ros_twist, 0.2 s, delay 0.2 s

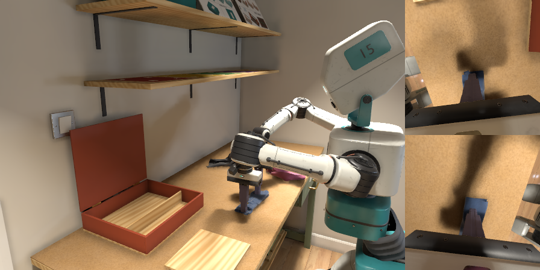R 431 -47 31, 0 4 -100, -100 -1 0, 0. L 433 103 15, -1 -3 -100, 100 1 -1, 0. Base. Camera 30 1109 596, 49 -83 -25, -86 -51 -1

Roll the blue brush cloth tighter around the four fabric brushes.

right_twist: {linear: {x: 0.025, y: 0.001, z: -0.004}, angular: {x: 0.00, y: 0.00, z: 0.00}}
right_gripper: {position: 0.000}
left_twist: {linear: {x: 0.024, y: 0.002, z: 0.000}, angular: {x: 0.00, y: 0.00, z: 0.00}}
left_gripper: {position: 0.000}
cmd_vel: {linear: {x: 0.000, y: 0.000}, angular: {z: 0.00}}
